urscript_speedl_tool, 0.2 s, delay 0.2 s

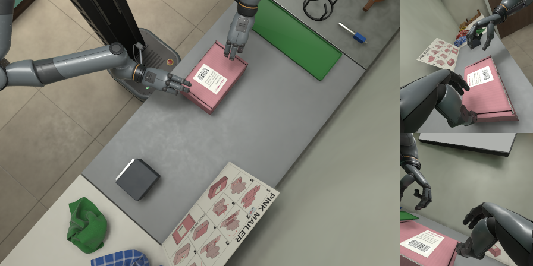R -58 853 290, 75 65 -10, 55 -71 -44, 44, tips 17 16 123, 26 77 124, 6 78 125, -13 40 67. L 121 848 434, 1 100 -1, 26 1 97, 50, tips 16 -14 123, 27 -80 124, 6 -81 124, -13 -40 67. Base. Camera 1011, 1 99 13, 100 -1 0

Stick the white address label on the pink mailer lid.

speedl(in_tool([-0.068, 0.015, -0.049, 0.04, 0.07, 0.04]), a=5) # right
rq_move(103) # right
set_thumb([0.000, -0.012, 0.000]) # right
set_index([0.001, 0.012, 0.000]) # right
set_middle([0.000, 0.012, 0.000]) # right
set_ring([0.000, 0.000, 0.000]) # right
speedl(in_tool([-0.038, 0.108, -0.026, 0.00, 0.00, -0.24]), a=5) # left
rq_move(87) # left
set_thumb([-0.004, 0.012, 0.000]) # left
set_index([0.001, -0.012, 0.000]) # left
set_middle([0.000, -0.009, 0.000]) # left
set_ring([0.000, 0.000, 0.000]) # left
set_base([0.000, 0.000, 0.00])
